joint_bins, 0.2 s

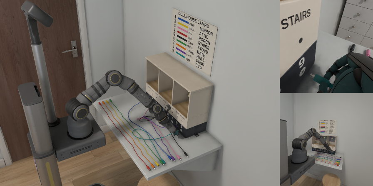R joints -10 56 -31 90 -10 10 109, 602 -178 28, 50 16 -85, 1 -98 -18, 1, tips 15 29 90, 16 47 91, 5 38 53. Torso joints 559. Base. Camera -234 -1272 1189, 40 74 -54, 88 -47 0

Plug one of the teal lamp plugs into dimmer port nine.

129 130 129 124 129 130 127 0 128 127 129 128 129 129 128 128 128 128 128 128 128
